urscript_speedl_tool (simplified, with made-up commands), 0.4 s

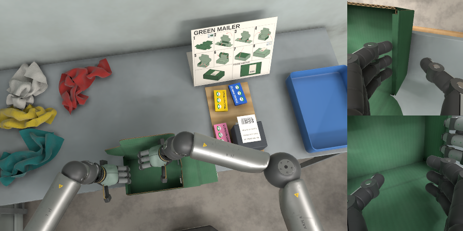R -78 1179 207, -38 93 -2, -92 -38 -14, 62, tips 0 -41 145, 23 39 147, 0 39 147, -23 39 147. L -204 1222 150, 34 94 4, -93 34 -13, 41, tips 0 32 145, 23 -27 146, 0 -27 147, -23 -27 147. Base. Camera 1302, 0 95 32, 100 0 0

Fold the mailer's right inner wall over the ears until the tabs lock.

right: speedl(in_tool([0.001, -0.001, -0.002, 0.00, 0.00, 0.00]), a=5)
right: rq_move(130)
right: set_thumb([0.000, 0.000, 0.000])
right: set_index([0.000, 0.000, 0.000])
right: set_middle([0.000, 0.000, 0.000])
right: set_ring([0.000, 0.000, 0.000])
left: speedl(in_tool([0.003, -0.061, -0.052, -0.43, 0.00, 0.02]), a=5)
left: rq_move(164)
left: set_thumb([0.000, 0.000, 0.000])
left: set_index([0.000, -0.010, 0.000])
left: set_middle([0.000, -0.006, -0.001])
left: set_ring([0.000, -0.010, -0.001])
set_base([0.000, 0.000, 0.000])
